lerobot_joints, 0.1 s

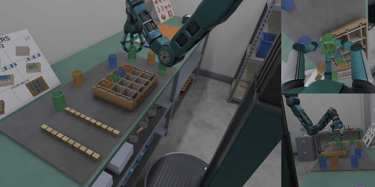R joints 16 25 106 -25 -97 -151, 503 -173 174, 1 -1 -100, -56 83 -2, 43, tips 0 -29 152, 26 15 152, -26 15 152. Torso joints 715. Base. Camera 57 622 569, 34 -72 -61, -88 -47 5
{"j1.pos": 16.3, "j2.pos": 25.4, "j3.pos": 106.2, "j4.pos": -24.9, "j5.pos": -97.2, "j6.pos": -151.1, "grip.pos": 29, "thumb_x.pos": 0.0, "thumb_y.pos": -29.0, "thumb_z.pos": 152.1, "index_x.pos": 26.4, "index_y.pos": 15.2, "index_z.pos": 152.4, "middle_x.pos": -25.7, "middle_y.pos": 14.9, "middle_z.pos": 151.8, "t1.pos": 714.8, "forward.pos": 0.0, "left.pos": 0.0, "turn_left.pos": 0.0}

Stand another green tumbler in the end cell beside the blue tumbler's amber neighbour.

{"j1.pos": 12.5, "j2.pos": 20.1, "j3.pos": 115.5, "j4.pos": -27.3, "j5.pos": -102.6, "j6.pos": -150.7, "grip.pos": 19, "thumb_x.pos": 0.0, "thumb_y.pos": -18.1, "thumb_z.pos": 148.4, "index_x.pos": 12.2, "index_y.pos": 6.7, "index_z.pos": 146.8, "middle_x.pos": -12.6, "middle_y.pos": 7.3, "middle_z.pos": 146.4, "t1.pos": 714.8, "forward.pos": 0.0, "left.pos": 0.0, "turn_left.pos": 0.0}
